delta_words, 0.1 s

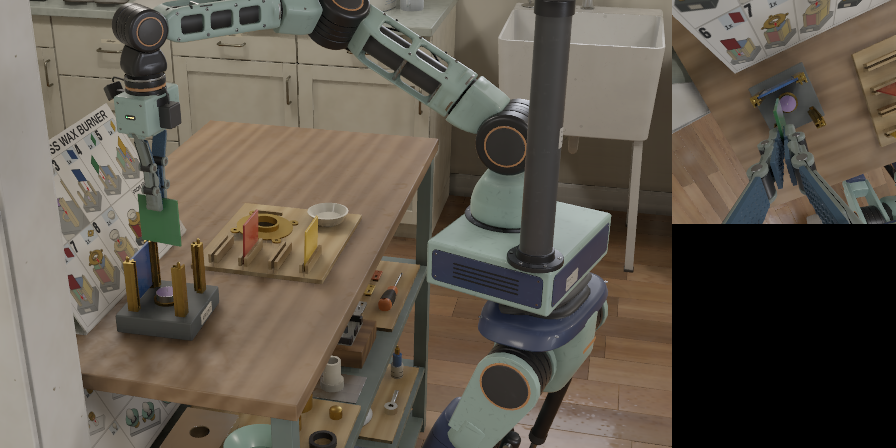R -300 649 1517, 0 100 0, 41 -1 91, 3. Base. Camera 882, -1 42 91, 100 1 0

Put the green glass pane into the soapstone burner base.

R left 7 down 4 near 26 ccw 9 close 3 B500500500
